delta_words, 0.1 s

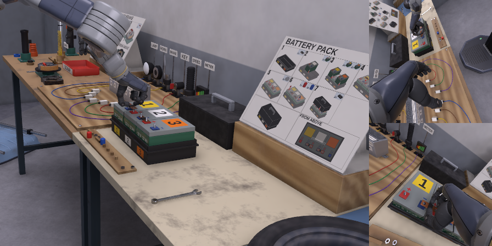R -148 422 1358, -7 99 14, 87 -1 50, 5, tips 18 33 107, 18 60 108, 7 45 63, -10 42 56, -22 42 51. L -394 283 1647, -19 97 18, -69 -26 67, 85, tips 15 3 124, 21 -97 125, 4 -97 125, -12 -98 122, -27 -94 107. Base. Camera 534, 2 32 95, 100 -6 0

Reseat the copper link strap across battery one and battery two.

R down 7 tipaway 0 close 5t500508496i501493496m500500500r500500500l500500500 L right 0 open 1t500500499i500500500m500500500r500500500l499497499 B500500500
